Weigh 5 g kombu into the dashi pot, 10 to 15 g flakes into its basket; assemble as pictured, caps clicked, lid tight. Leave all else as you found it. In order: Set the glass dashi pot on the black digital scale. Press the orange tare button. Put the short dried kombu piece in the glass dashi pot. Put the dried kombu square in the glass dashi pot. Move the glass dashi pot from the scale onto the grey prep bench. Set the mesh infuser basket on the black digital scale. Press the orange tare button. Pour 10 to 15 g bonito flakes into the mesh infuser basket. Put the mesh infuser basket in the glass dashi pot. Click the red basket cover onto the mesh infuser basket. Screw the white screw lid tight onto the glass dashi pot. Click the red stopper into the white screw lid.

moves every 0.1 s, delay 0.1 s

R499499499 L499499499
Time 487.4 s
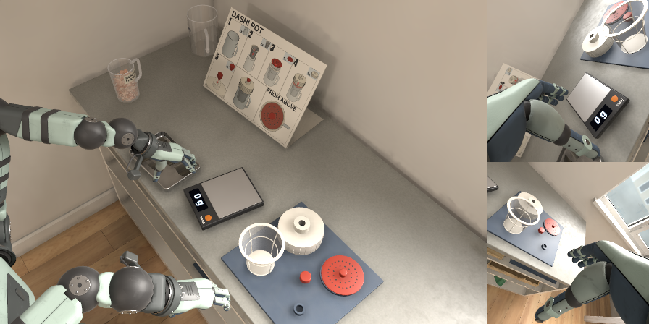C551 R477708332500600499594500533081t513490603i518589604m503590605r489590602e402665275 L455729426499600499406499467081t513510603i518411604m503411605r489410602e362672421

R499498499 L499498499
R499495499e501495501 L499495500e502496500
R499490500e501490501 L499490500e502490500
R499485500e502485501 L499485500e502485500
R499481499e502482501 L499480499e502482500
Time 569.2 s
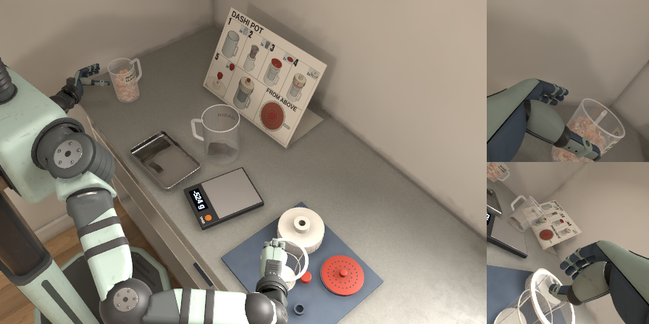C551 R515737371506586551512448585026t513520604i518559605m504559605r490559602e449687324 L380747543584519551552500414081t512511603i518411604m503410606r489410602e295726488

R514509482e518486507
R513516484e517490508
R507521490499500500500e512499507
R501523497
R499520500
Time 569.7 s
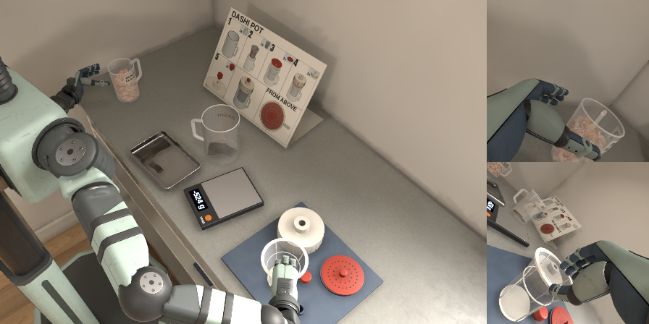C551 R521744364506586551511449585026t513520604i518559605m504559605r490559602e457683327 L380747543584519551552500414081t512511603i518411604m503410606r489410602e295726488

R499516500
R499509500
hold
hold
hold
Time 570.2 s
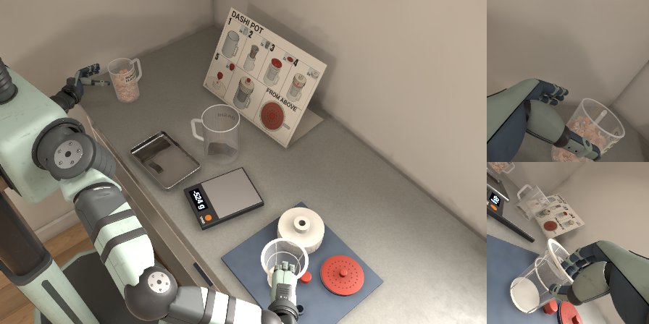C551 R521750364507586551511449585026t513520604i518559605m504559605r490559602e459686329 L380747543584519551552500414081t512511603i518411604m503410606r489410602e295726488

hold
Rt500502500i500498500m500499500r500498500
Rt500505500i500495500m500495500r500494500
Ri500495500
Rt500504500i500495500m500495500r500494500
Rt500504500i500495500m500495500r500494500
Rt500504500i500495500m500495500r500494500
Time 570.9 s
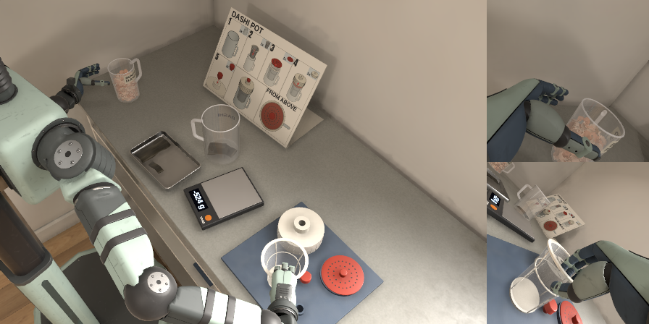C551 R521750364507586551511449585016t513525604i518554605m504554605r490553603e458686329 L380747543584519551552500414081t512511603i518411604m503410606r489410602e295726488

Rt500504500i500494500m500495500r500494499
Rt500504500i500494500m500495500r500494499
Rt500504500i500494500m500495500r500494500
Rt499505500i500494500m500495500r500496500
Rt500501500i500497499m500499500
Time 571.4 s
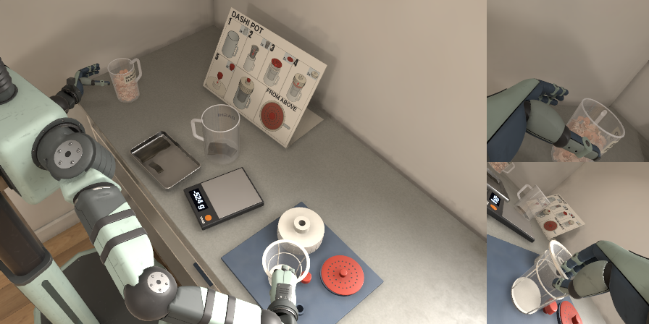C551 R521750364507586551511449585004t513530605i518546606m504546605r490544602e458686329 L380747543584519551552500414081t512511603i518411604m503410606r489410602e295726488

Rt501511496i499492497m500498499r500498499
Rt502522490i499488494m500496497r500497498
Rt503530485i499486493m500494496r501496498
hold
Rt503529486i499485493m500495498
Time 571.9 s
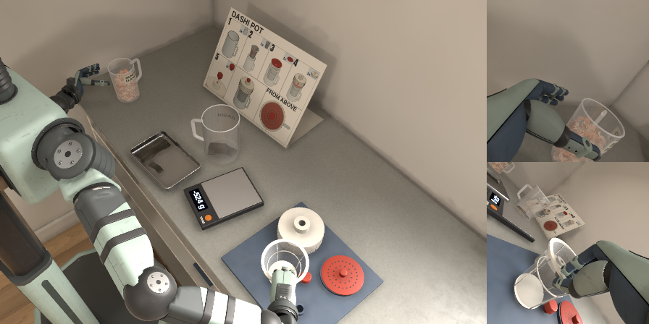C551 R521750364507586551511449585000t513531604i517542606m504542603r489543602e458686329 L380747543584519551552500414081t512511603i518411604m503410606r489410602e295726488

Ri499482492
Rt502526487i499481491
hold
hold
hold
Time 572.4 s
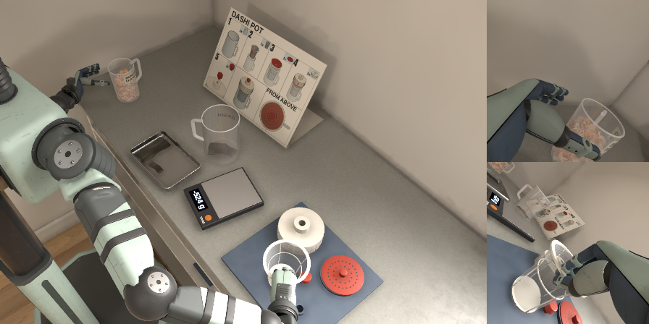C551 R521750364507586551511449585000t515533604i519544606m503542604r490543602e458686329 L380747543584519551552500414081t512511603i518411604m503410606r489410602e295726488

hold
hold
Rt500526487m501494497r500496498
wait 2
R499498500
R499491500
R498482501
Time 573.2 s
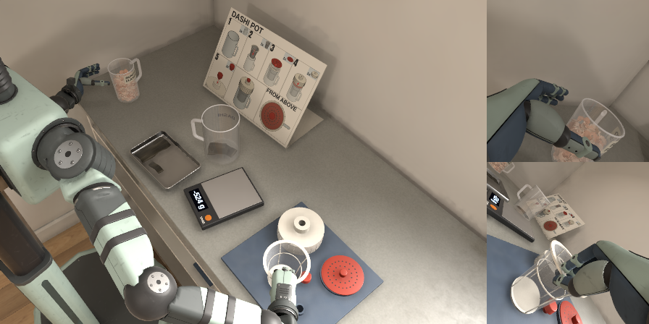C551 R521750364507586551511449585000t515533604i519544606m503541604r490543602e458686329 L380747543584519551552500414081t512511603i518411604m503410606r489410602e295726488

R495475506500498500500t499526487
R492470514500496499500
R487468527500493499500
R482468539500491500500
R479473546500489500500
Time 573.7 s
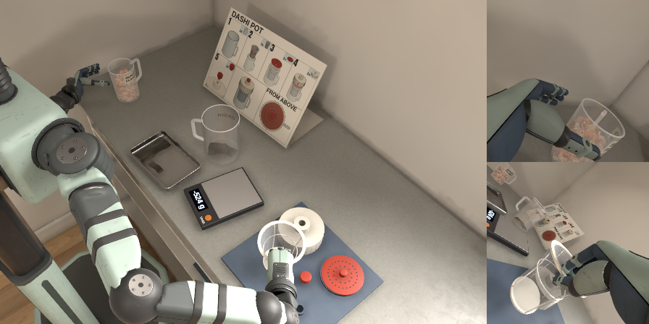C551 R517736372504586551505449586000t515533604i519544606m503541604r490543602e454680325 L380747543584519551552500414081t512511603i518411604m503410606r489410602e295726488

R477479550501489499500e497506498
R476487552501489499500e501511501
R476494552500489499500t498526487i497481491r501496498e505512505
R475501553500489499500e510509507
R476506553500489499500
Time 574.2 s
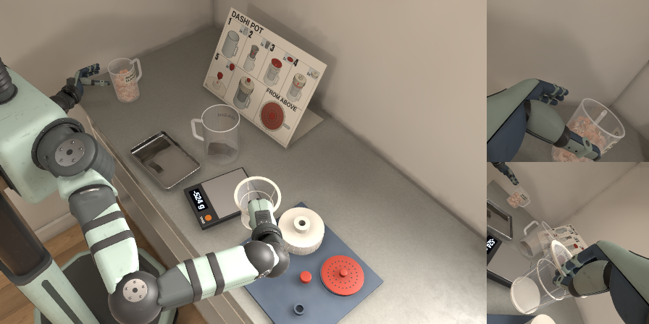C551 R505729399495586550486450585000t515533604i518544606m503541604r490542602e453683325 L380747543584519551552500414081t512511603i518411604m503410606r489410602e295726488

R476510552500489499500
R476513551500489499500
R477515548501490499500
R480514543501491499500
R485511531500494499500
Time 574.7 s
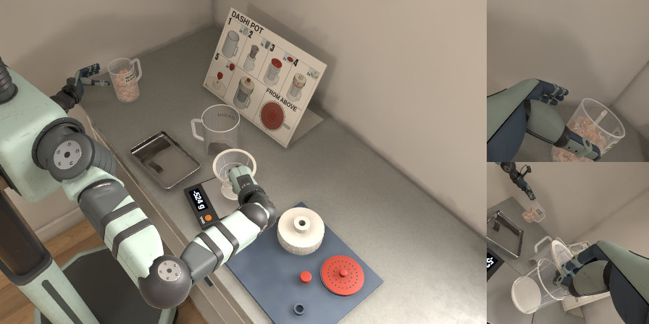C551 R492735426486587548469450581000t514533604i518544606m503541604r490542602e465683333 L380747544584519551552500414081t512511603i518411604m503410606r489410602e295726488

R490507519500496500500
R494503509
Rt497526487m501494496
hold
hold
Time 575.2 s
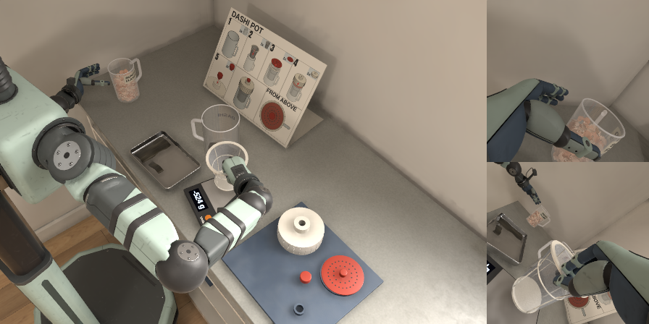C551 R489738434484587547465450579000t514533604i518544606m504541604r490542602e472681339 L380747544584519551552500414081t512511603i518411604m503410606r489410602e295726488

R495504498496500498500
R491510496493500496500
R490512497493500496500
R493512498495500497500
R496510498
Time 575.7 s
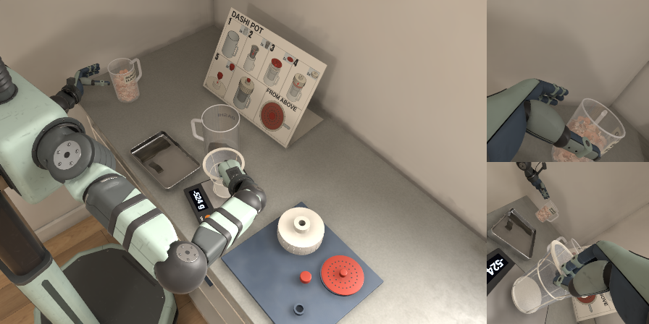C551 R486742432488591540463459583000t514533604i518544606m504541604r490542602e471681338 L380747544584519551552500414081t512511603i518411604m503410606r489410602e295726488

R498507499499500500500
hold
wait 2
Rt498514495i499490496m500497499r500498499
Rt499500500i500499500m500499500r500499500
Rt500499500i500501500m500501500r500501500
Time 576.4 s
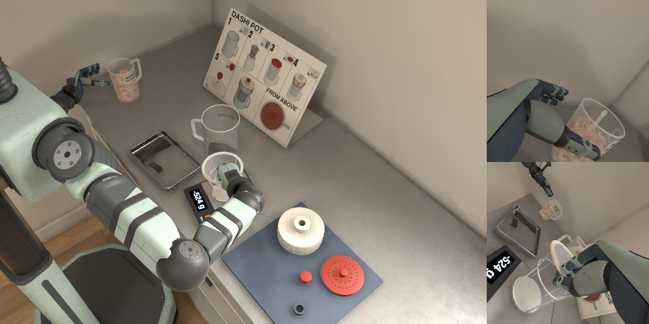C551 R485745432488592538463460584000t514532604i518544606m504542604r490542602e472680339 L380747544584519551552500414081t512511603i518411604m503410606r489410602e295726488

Ri500501500
Ri500501500m500502500r500502500
Rt500501499i500503500m500502500
Rt499497499i500510501m500505500r500506500
Rt499493499i500515498m500509501r500511499
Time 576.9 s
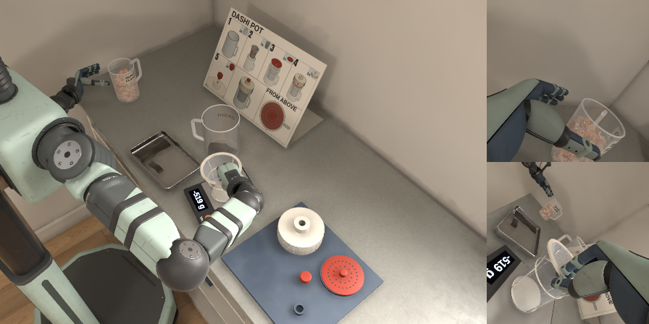C551 R485745432488592538463460584002t515529605i517544606m504544604r490545602e472680339 L380747544584519551552500414081t512511603i518411604m503410606r489410602e295726488

Rt498489499i500520498m500512501r500512500
Rt499489500i500513498m499513501r500512500
Rt499489501i500510500m499513501r500511500
Rm499510500r500509500
Rt500497500
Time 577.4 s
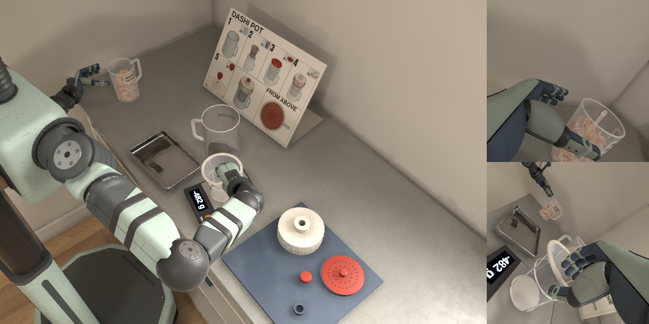C551 R485745432488592538463460584032t513516604i517563605m504560605r490561602e472680339 L380747544584519551552500414081t512511603i518411604m503410606r489410602e295726488

Rt500499500
hold
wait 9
R500496498
R500488496
R501481494
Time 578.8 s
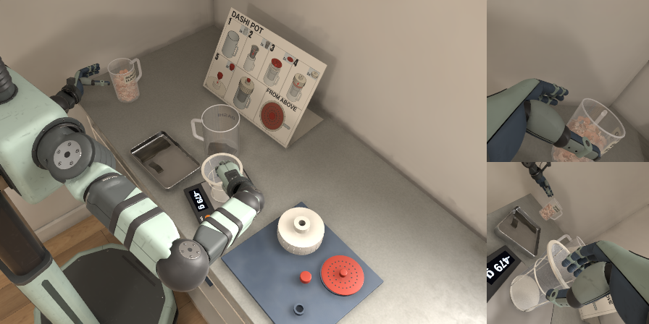C551 R486745432488592538463460584040t512513605i517565605m503566605r490566602e472680339 L380747544584519551552500414081t512511603i518411604m503410606r489410602e295726488

R501476492500500499500
R499480481500502497500
R496490465500505495500
R493503452499507492500
R490515448499508490500
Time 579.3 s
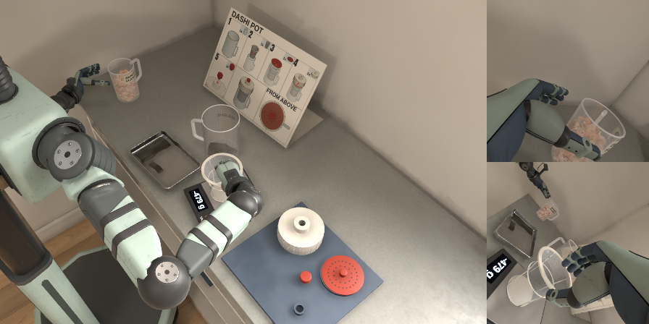C551 R486736423493592539464461585040t512513605i517565605m503566605r490566602e462685330 L380747544584519551552500414081t512511603i518411604m503410606r489410602e295726488

R487528457499508490500
R484541473499508490500e458511486
R482546494499507490500e470517494
R482542515500507491500e483522501
R484531523500506493500e496514503
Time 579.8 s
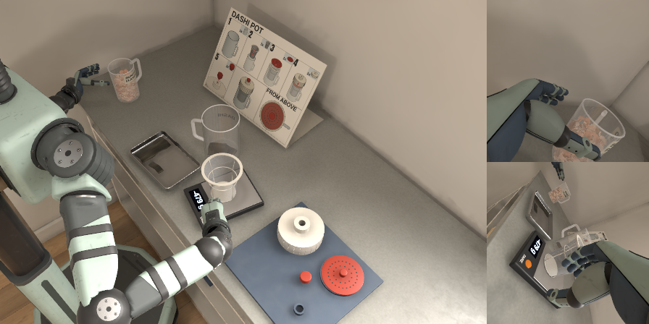C551 R480752405516592537471468590040t512513605i517565605m503566605r490566602e438691321 L380747543584519551552500414081t512511603i518411604m503410606r489410602e295726488

R489518520500505495500e503506503
R494508513499503497500
hold
R499500501
hold
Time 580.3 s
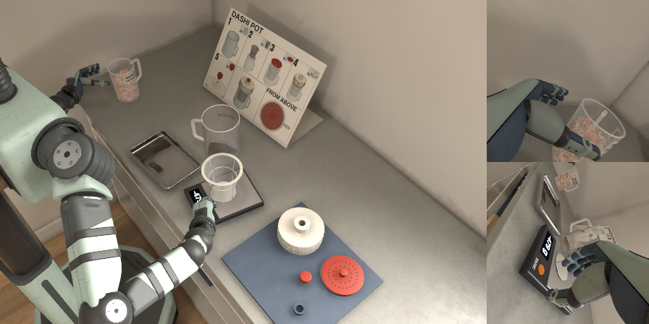C551 R476762414526590535475471593040t512513605i517565605m503566605r490566602e438695322 L380747544584519551552500414081t512511603i518411604m503410606r489410602e295726488

hold
R501510501
R502520501
R503524501
R502523501501499499500
R501519501
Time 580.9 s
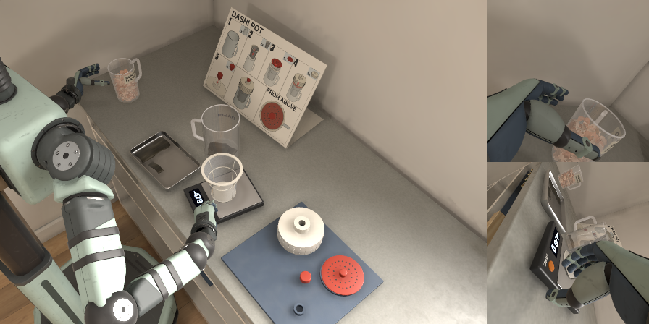C551 R476769414526590535475471593040t512513605i517565605m503566605r490566602e440698324 L380747544584519551552500414081t512511603i518411604m503410606r489410602e295726488

R500513500500500500500
R499508499e506500502
Ri501499500e507497501
R500502500
R500495500
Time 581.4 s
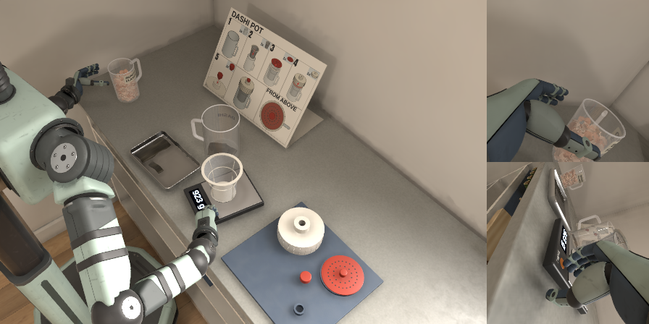C551 R477773414526589537474469592041t512513605i516567605m503566605r490566602e443700325 L379747543584519551552500414081t512511603i518411604m503410606r489410602e295726488

R500488500
R499484499i502498500
R499488499i501500500
hold
Ri499500500
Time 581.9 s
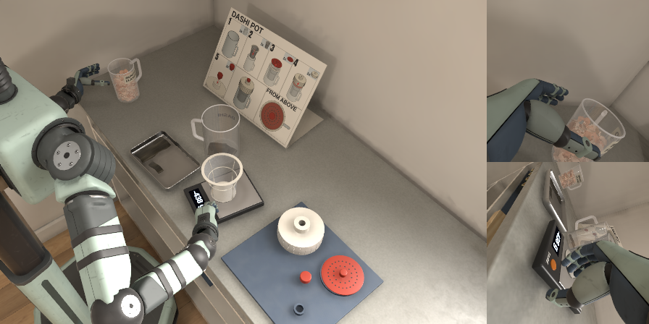C551 R477768414526590536475471592040t512513605i518565605m503566605r490566602e443696324 L380747544584519551552500414081t512511603i518411604m503410606r489410602e295726488

Ri499500500
hold
R499499500
Lt500501500i500498500
Lt500506498i500493497m500496498r500498500
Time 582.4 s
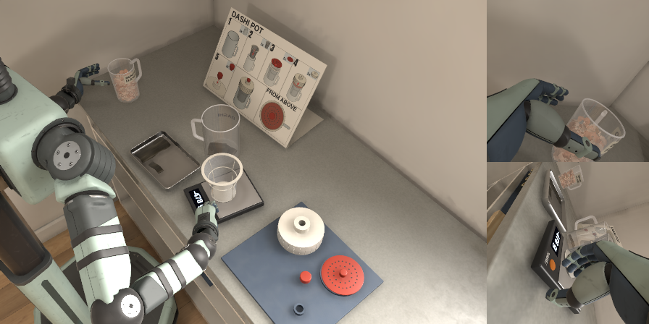C551 R477768414526590536475471592040t512513605i518565605m503566605r490566602e443696324 L380747544584519551552500414081t512511603i518411604m503410606r489410602e295726488

Lt500513493i500485491m500489493r500492496
Lt499516489i500483489m500487491r500486491
Lt500515488i500485488m500487490r500485489
Lm500488491
Lt500504496i500494494r500492494
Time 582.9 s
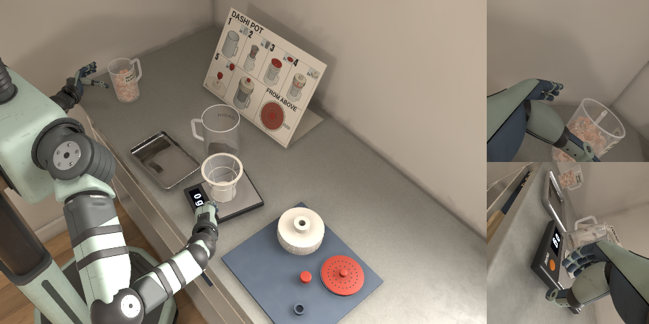C551 R477768414526590536475471592040t512513605i518565605m503566605r490566602e443696323 L380747544584519551552500414081t512527593i518395596m503397597r489397594e295726488

Lt500501498i500497497
hold
R500495498t500504500i500497500m500497500r500497500 Lt500497503i500506504m500504504r500505504
R502487494t500506500i500495500m500495500r500495500 Lt500494506i500509507m500508507r500509507
R509476491500502502500 Lt500491508i500509507m500511508r500510508
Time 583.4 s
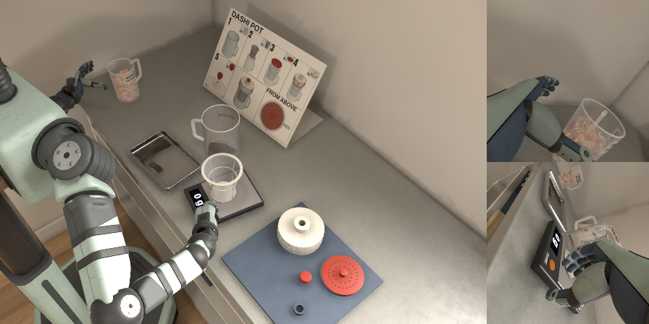C551 R477767414526590536475471592039t512513605i518565605m503565605r490566602e443695323 L380747544584519551552500414081t512530589i518391591m503390592r489390589e295726488

R520465492499505506500t500505499i500496500m500495500r500495500e499484495 Lt500491507m500506504r500505504
R529458493498508509500t501512497i500494499m500497499e504486498 L500505501t501496504i500502501m500501500r500504502
R534456494498510510500t500501500i500499500m500499500r500499500e508488500 L503515503t501495502i500507503m500504501
R536454495498510511500t500505499i500497500m500498500r500499500e513488502 L507524506t500505495i500502501m500502501
R536453495498510511500t501516495i500490498m500494499e518489505 L512530510t500502498i500501501m500502502e518512503
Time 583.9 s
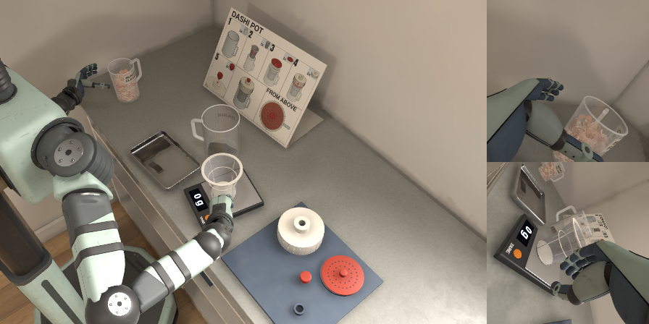C551 R488749410519593532488470595021t513524603i517557605m503559604r490559602e443688322 L380750544584519551552500414081t513520599i518401598m503399598r489401597e296727488

R535455495498510511500t500497501i500501501m500500501e519490507 L517528513t500499501e523511508
R533458495499509510500i500504501m500502501 L521517515t500485507i500508503m500504501e524510509
R527465496499507509500 L521508513t500501499i500501500m500501500e522506511
R518475497499505506500 L518503511t500501499i500498499e518503511
R509486498499503503500 L512501508m500498500
